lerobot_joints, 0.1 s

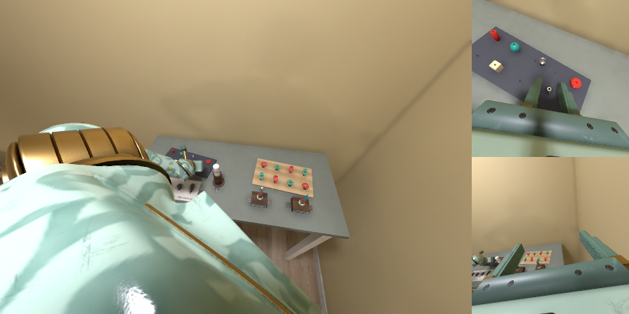R joints -18 33 37 141 -102 63 -49, 355 -279 444, 75 66 -7, 66 -75 1, 110. L joints -22 69 -32 101 4 -62 -44, 276 556 42, 49 52 -70, 72 -69 -1, 33. Torso joints 532. Base. Head 45 50. Camera 74 55 685, 45 46 -77, 71 -70 0
{"right_j1.pos": -17.9, "right_j2.pos": 32.6, "right_j3.pos": 36.7, "right_j4.pos": 141.2, "right_j5.pos": -102.0, "right_j6.pos": 63.1, "right_j7.pos": -48.8, "right_grip.pos": 100, "left_j1.pos": -21.6, "left_j2.pos": 69.0, "left_j3.pos": -32.2, "left_j4.pos": 100.8, "left_j5.pos": 3.6, "left_j6.pos": -61.7, "left_j7.pos": -44.2, "left_grip.pos": 30, "t1.pos": 531.7, "forward.pos": 0.0, "left.pos": 0.0, "turn_left.pos": 0.0, "pan.pos": 45.3, "tilt.pos": 49.9}

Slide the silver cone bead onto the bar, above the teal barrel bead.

{"right_j1.pos": -17.9, "right_j2.pos": 32.6, "right_j3.pos": 36.7, "right_j4.pos": 141.2, "right_j5.pos": -101.9, "right_j6.pos": 63.1, "right_j7.pos": -48.8, "right_grip.pos": 100, "left_j1.pos": -20.2, "left_j2.pos": 66.7, "left_j3.pos": -33.0, "left_j4.pos": 97.9, "left_j5.pos": 1.7, "left_j6.pos": -60.0, "left_j7.pos": -45.1, "left_grip.pos": 30, "t1.pos": 531.7, "forward.pos": -0.1, "left.pos": 0.2, "turn_left.pos": 0.0, "pan.pos": 45.2, "tilt.pos": 49.9}
